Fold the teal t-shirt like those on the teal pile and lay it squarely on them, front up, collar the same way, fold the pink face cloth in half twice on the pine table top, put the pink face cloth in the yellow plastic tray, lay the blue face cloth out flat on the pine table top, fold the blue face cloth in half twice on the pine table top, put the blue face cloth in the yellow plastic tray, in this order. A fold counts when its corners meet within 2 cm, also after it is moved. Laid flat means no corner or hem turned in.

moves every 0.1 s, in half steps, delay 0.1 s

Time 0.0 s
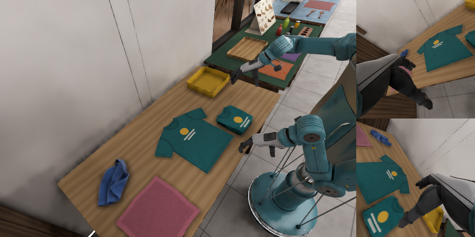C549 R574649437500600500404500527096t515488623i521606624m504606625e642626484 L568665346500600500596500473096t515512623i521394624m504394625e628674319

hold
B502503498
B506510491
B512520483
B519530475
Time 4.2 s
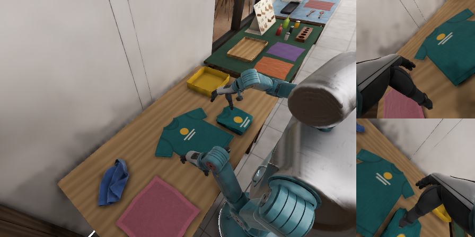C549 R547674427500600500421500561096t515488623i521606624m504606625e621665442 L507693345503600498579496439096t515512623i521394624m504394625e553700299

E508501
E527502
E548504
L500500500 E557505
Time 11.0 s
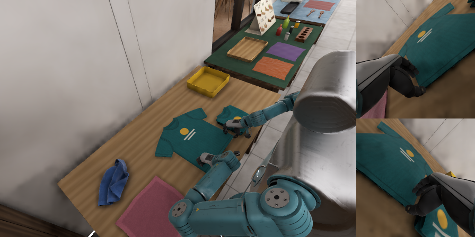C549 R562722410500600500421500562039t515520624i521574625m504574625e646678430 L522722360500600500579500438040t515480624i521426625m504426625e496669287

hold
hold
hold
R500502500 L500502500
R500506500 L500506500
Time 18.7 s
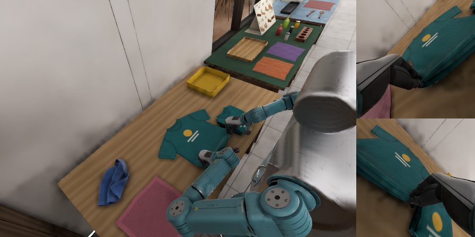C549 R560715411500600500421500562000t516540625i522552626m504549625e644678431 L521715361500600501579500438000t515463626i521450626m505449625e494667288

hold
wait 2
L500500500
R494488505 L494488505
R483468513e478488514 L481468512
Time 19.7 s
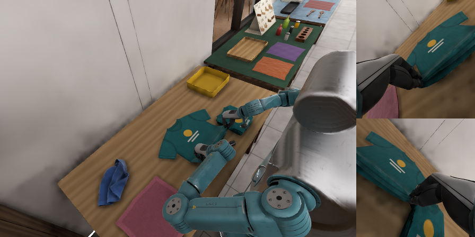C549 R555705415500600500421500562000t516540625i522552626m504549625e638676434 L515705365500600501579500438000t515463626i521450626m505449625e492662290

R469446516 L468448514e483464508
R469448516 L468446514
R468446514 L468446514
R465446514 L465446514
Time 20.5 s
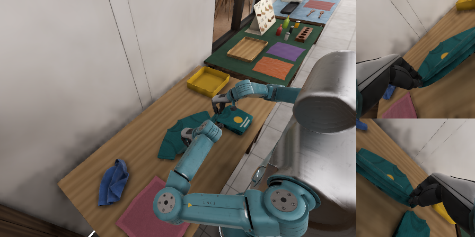C549 R540682421500600500421500562000t516540625i522552626m504549625e617669438 L500682371500600500579500438000t515463626i521450626m505449625e486649292

R459444509e455438520 L459444509
R462444507e462432522 L462444507
R468444502e469430522 L467444503
R475444497e473430518 L475446497
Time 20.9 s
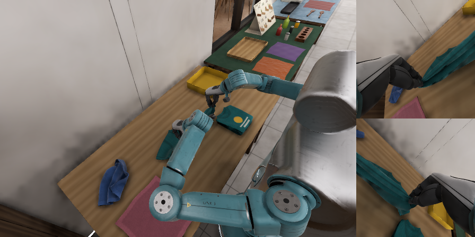C549 R531670423500600500421500562000t516540625i522552626m504549625e607657442 L492670373500600501579500438000t515463626i521450626m505449625e484641291

R482442493e478428514 L482444493
R489440489e481428512 L489440489
R495438484e485426509 L494438482498500501500
R498434478e488424507 L498434478
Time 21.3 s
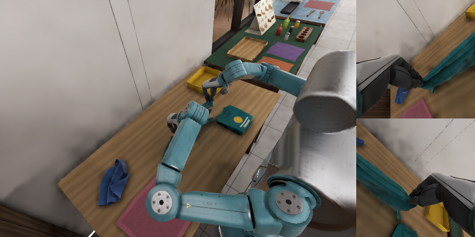C549 R528657421500600500421500562000t516540625i522552626m504549625e602641445 L488657371500600501579500438000t515463626i521450626m505449625e483635291

R503432478e490422503 L503434478e497454490
R506434475e493422501 L504436476e498438481
R509440475e498426497 L508440474e499434476
R510446474e499434496 L510444474e503440475
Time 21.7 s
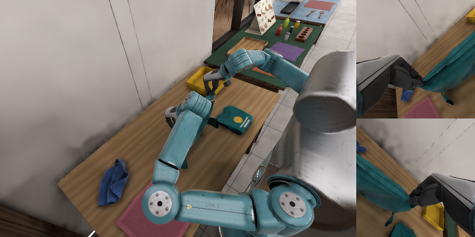C549 R529643416500600500421500562000t516540625i522552626m504549625e599625446 L489643366500600500579500438000t515463626i521450626m505449625e482625288

R513454477e504444495 L513454477e504452479
R517466479e509452495 L515466481e505460484
R520478480e513458497 L520478480e503474485
R524486479e519460498 L524486479e504472482
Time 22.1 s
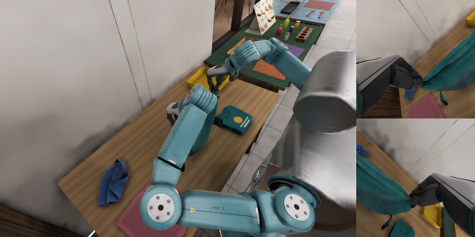C549 R532634411500600500421500562000t516540625i522552626m504549625e600612445 L492634361500600500579500438000t515463626i521450626m505449625e483614284

R530490477e519464498 L529492475e507472479
R535492473e520464497 L534492472e505476481
R540492469e522462496 L540492469e506474478
R543494467e524460494 L543494467e508474481
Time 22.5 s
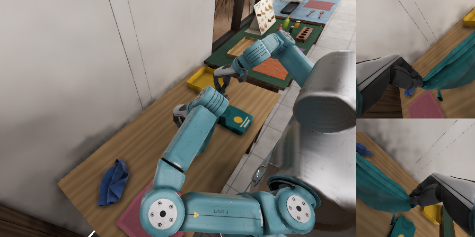C549 R538632406500600500421499562000t516540625i522552626m504549625e604604444 L499632355499600500579501438000t515463626i521450626m505449625e484608279

R544494466e522460493 L544494466e508476481
R544496466e523460490 L543496464e511472479
R543496467e523458487 L542496465e513470480
R540496469e519464488 L540496469e509478485
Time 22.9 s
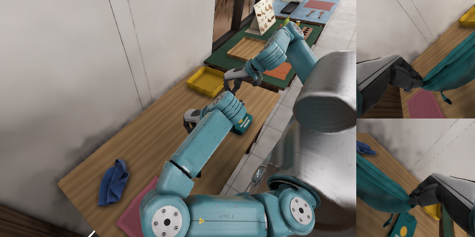C549 R548632398499600500421499562000t516540625i522552626m504549625e609595443 L508632348499600500579501438000t515463626i521450626m505449625e486603275

R535496473e510476490 L535496473
R529498475e504484492 L530498477
R523500480 L524500482e510480490
R519500485 L519500485e512478486
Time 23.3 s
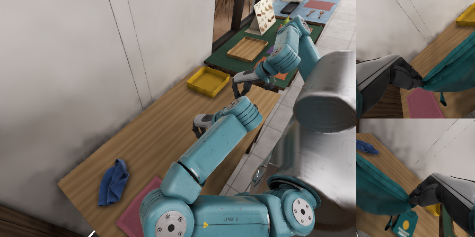C549 R555631393500600500421499562000t516540625i522552626m504549625e612590440 L515631342499600500579501438000t515463626i521450626m505449625e488599273

R517500487 L517500487e507484487
R514500489 L514500489
R511498491 L511498491
R509500493 L509500493
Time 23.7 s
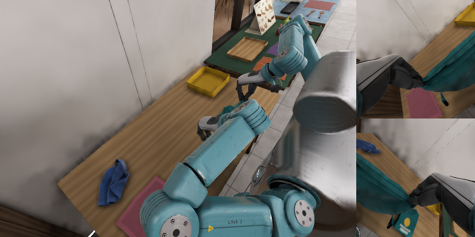C549 R558631390500600500421500562000t516540625i522552626m504549625e612588439 L519631339500600500579501438000t515463626i521450626m505449625e490595270

R506500495 L506500495
hold
hold
hold
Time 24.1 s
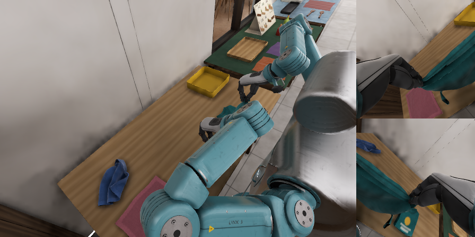C549 R560631389500600500421500562000t516540625i522552626m504549625e612587439 L520631339500600500579500438000t515463626i521450626m505449625e490595270

hold
hold
hold
hold
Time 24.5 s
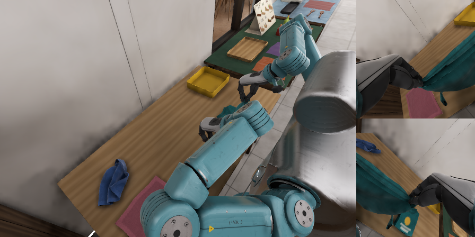C549 R560631389500600500421500562000t516540625i522552626m504549625e612587439 L520631339500600500579500438000t515463626i521450626m505449625e490595270

hold
hold
hold
hold
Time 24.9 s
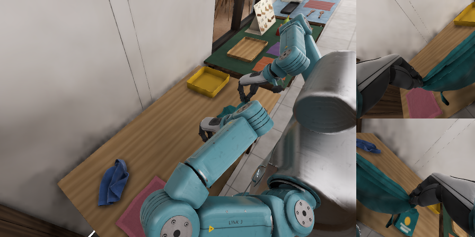C549 R560631389500600500421500562000t516540625i522552626m504549625e612587439 L520631339500600500579500438000t515463626i521450626m505449625e490595270

hold
hold
hold
hold
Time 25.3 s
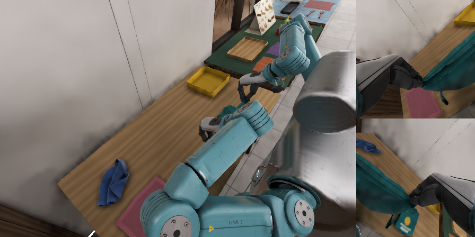C549 R560631389500600500421500562000t516540625i522552626m504549625e612587439 L520631339500600500579500438000t515463626i521450626m505449625e490595270

hold
hold
hold
R492504506 L492504506
R486510511 L486508511
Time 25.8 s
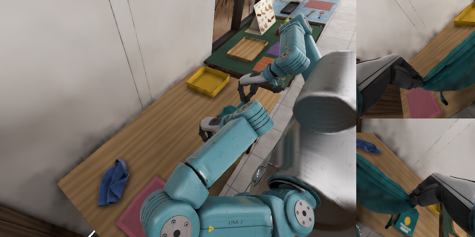C549 R559631389500600500421500562000t516540625i522552626m504549625e612587439 L520631339500600500579500438000t515463626i521450626m505449625e490595270

R482514516 L481514515
R479516519 L478518517
R476520518 L476520518
R475522520 L476522518
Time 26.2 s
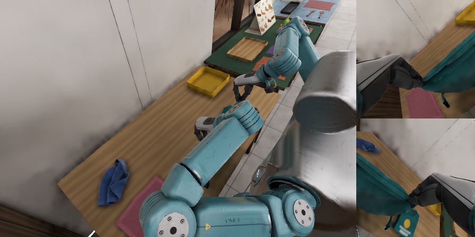C549 R555634393500600500421500562000t516540625i522552626m504549625e611590441 L516634342500600500579500438000t515463626i521450626m505449625e489597271

R473526521 L473528521
R470532523501500502500 L470532523501500502500
R467540526502500503500 L467538526502500503500
R464546528502500503500 L464544528
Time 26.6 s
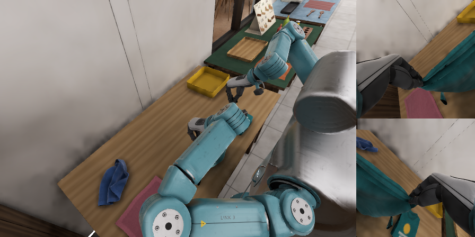C549 R549640397500600500421499562000t516540625i522552626m504549625e610595443 L509640347499600500579501438000t515463626i521450626m505449625e487602272

R462550529504500505500 L462550529504500505500
R460552531504500505500 L460554531504500505500e490532503
R460554533504500505500 L460556531505500504500e492530503
R460556533504500505500 L460556531506500505500
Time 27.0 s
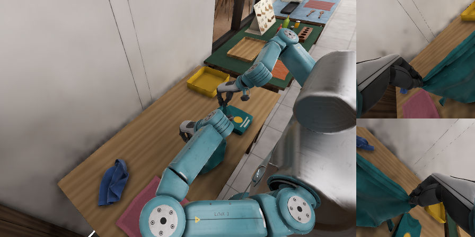C549 R540651404497600503421496562000t516540625i522552626m504549625e607603445 L501651354497600502579504438000t515463626i521450626m505449625e485609274

R462554532505500506500e493532508 L460554531505500506500
R460552531 L462552532504500505500
R462550529502500506500 L463550531504500505500
R462548529502500506500 L462548529504500505500
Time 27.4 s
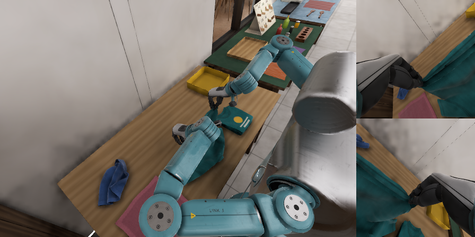C549 R532663411494600505422492562000t516540625i522552626m504549625e605610446 L492663361493600505578509439000t515463626i521450626m505449625e483616276

R464548528504500505500 L464548528504500505500
R464548528504500505500 L464548528504500505500
R462548529504500505500e489524499 L462548529504500505500e499522516
R463548531504500505500 L462550529504500505500e499520516
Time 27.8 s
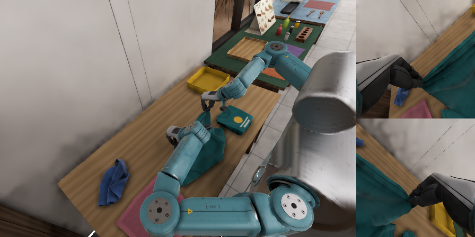C549 R524674417491599507422488561000t516541625i522552626m504549625e603618447 L484673367490599508578513439000t515463626i521450626m505449625e482623279

R465548530504500505500 L465548530505500504500
R464548528504500505500 L464550528504500502500
R464546528504500505500 L464546528504500505500
R464546528504500505500 L465546527504500505500
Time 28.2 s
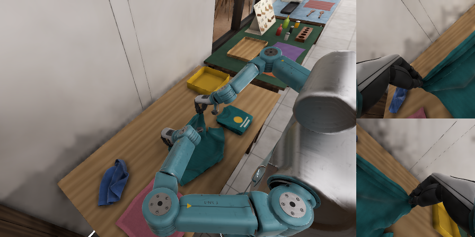C549 R515684424488599510422484561000t516541625i522552626m504549625e600623446 L476684373488599510578516439000t515463626i521450626m505449625e482628283

R465546527 L465544527504500505500
R466544528501500504500e487522493 L465544527
R467542526502500506500 L467542526502500503500
R468540524504500505500 L468540524504500505500
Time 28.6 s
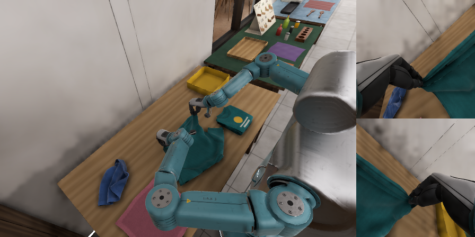C549 R508693430485598512423481561000t516541625i522552626m504549625e596629444 L468693379485598512577519440000t515463626i521450626m505449625e483634287

R470540523502500503500 L470542523e506520524
R470540523502500503500 L470540523502500503500e506518524
R471540525504500505500 L471538525504500505500e507520522
R472540522 L472538522
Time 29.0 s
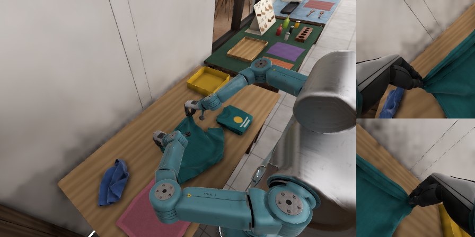C549 R501702435483598514423478560000t516541625i522552626m504549625e592635442 L461702385483598513577522440000t515463626i521450626m505450625e484639292

R472536522502500503500 L473538521502500503500
R473536521502500503500 L473536521
R473534521502500503500 L473534521502500503500
R476532521 L475532520
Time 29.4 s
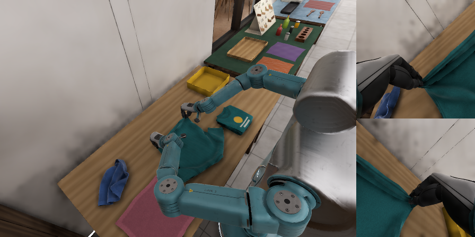C549 R495710440481597515424476560000t516541625i522552626m504549625e589641438 L455710389481597515576524440000t515463626i521450626m505450625e486644298

R476528518 L477530520
R476526518501500502500 L476526518503500500500
R478524517e481512479 L478524517
R479522516e481510479 L479522516
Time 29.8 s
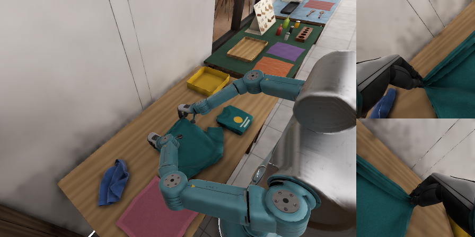C549 R490716444480597516424475560000t516541625i522552626m504549625e585646434 L450716393480597516576526441000t515463626i521450626m505450625e489648303

R479518516e483512478 L481520515
R481518515e483514478 L481518515
R483516513e483514478 L484516515
R487514513e486512478 L484514512
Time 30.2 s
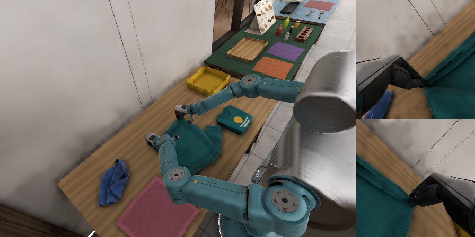C549 R486721447480597516424475560000t516541625i522552626m504549625e580648429 L446721397480597516576526441000t515463626i521450626m505450625e491651309

R491508507 L491506507
hold
R500500500501500502500
hold
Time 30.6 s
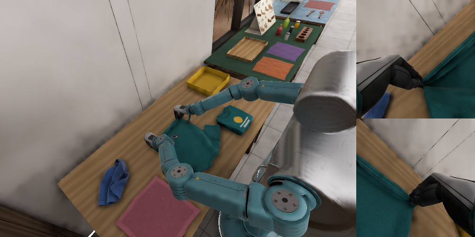C549 R484722448480597516424474560000t516541625i522552626m504549625e578650425 L445722398480597516576526441000t515463626i521450626m505450625e494652312

L500500500
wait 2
R500500503t502521491i498488495m500498497 L498500501t502477490i499512494m499503497
Rt500500497i499506500m500511500 Lt501497497i500494500m499490500
R498500501t499484499i499516499m500518500 L497500502t500512499i499487499m499487500
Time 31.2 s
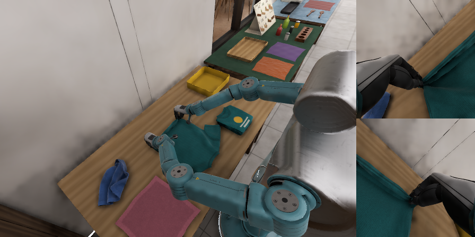C549 R484722449479596516424474560000t516541625i522553626m504550625e578650426 L444722398480597516576526441000t515463626i522449626m505449625e494652312

R496500501t500480500i499516499 L497500502t499515499i499482500m500483500
R496500501t500482500i500514498m500513500 L497500502t499516500i499483499
R497500502t500493500i500506500m500506500 L497500502t500507500i500491500
R495500504t500499500i500501500m500502500 L498498504t500502500i500498500
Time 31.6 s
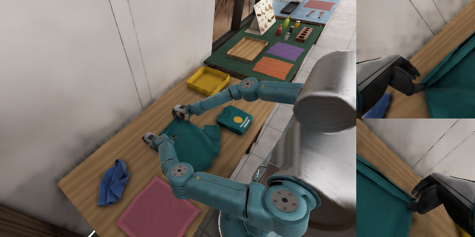C549 R483722449480597516424474560029t515524624i521569625m504568625e578650425 L444722398480597516576526441028t515475624i521432625m504432625e494652313

R495498504 L496498505
R495498504t500501500 L495498504
R495498504 L494498502
hold
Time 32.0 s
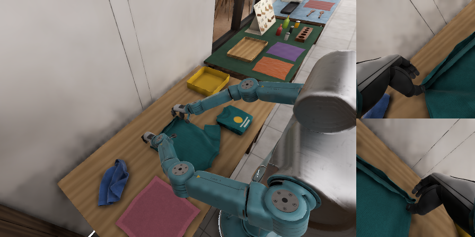C549 R482722450479596516424474560032t515523624i521570625m504570625e577651424 L443722399480597516576526441032t515477624i521430625m504430625e495652314

hold
hold
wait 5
R504500499 L503500498 B502500500
R508500497 L508500497 B504500500
